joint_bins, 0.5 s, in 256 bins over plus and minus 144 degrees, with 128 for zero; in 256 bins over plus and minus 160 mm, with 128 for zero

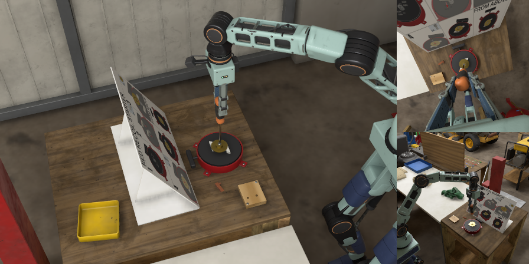R joints -6 40 -48 68 29 84 142, 563 -205 241, 0 1 -100, -2 -100 -1, 32. Torso joints 394. Base. Camera 886 922 1434, -14 -65 -75, -97 26 -4

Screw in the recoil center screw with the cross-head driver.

134 125 139 128 121 126 79 42 128 128 128 128
